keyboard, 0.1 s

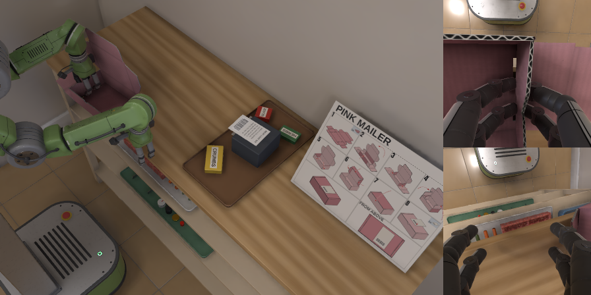R -273 1187 911, -19 94 27, -55 -34 77, 94, tips 18 -59 151, 18 51 152, -18 52 152, -18 -52 152. L -483 1232 1202, 1 100 0, -70 0 71, 0, tips 18 6 147, 18 -7 146, -18 -5 145, -18 9 146. Base. Camera 2110, 0 80 60, 100 0 0

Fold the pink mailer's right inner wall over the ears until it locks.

R> a1 r7 w19 q2 x11 thumb 0 -1 -1 index 0 4 -1 middle 0 4 -1 ring 0 -4 -1
